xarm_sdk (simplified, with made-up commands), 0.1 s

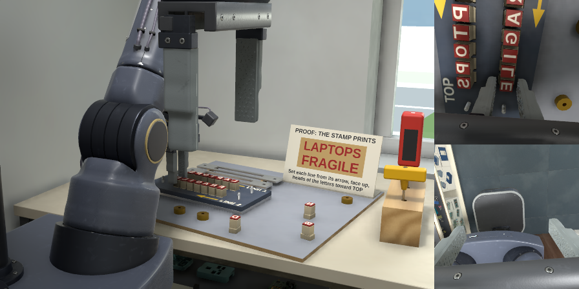R 363 -98 338, 0 0 -100, 0 -100 0, 110. L -52 572 49, 0 0 -100, -15 -99 0, 27. Base. Camera 553 -505 427, -41 88 -24, 90 43 1
right.set_servo_cartesian([363.4, -97.9, 337.7, 179.9, 0.1, 0.0])
right.set_gripper_position(850)
left.set_servo_cartesian([-52.3, 571.9, 49.2, 179.8, 0.0, -8.8])
left.set_gripper_position(208)
base.move(0.0, 0.0, 0.0)

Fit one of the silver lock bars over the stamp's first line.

right.set_servo_cartesian([363.3, -98.1, 337.6, 180.0, 0.1, 0.0])
left.set_servo_cartesian([-50.4, 577.1, 74.4, 180.0, -0.1, -8.8])
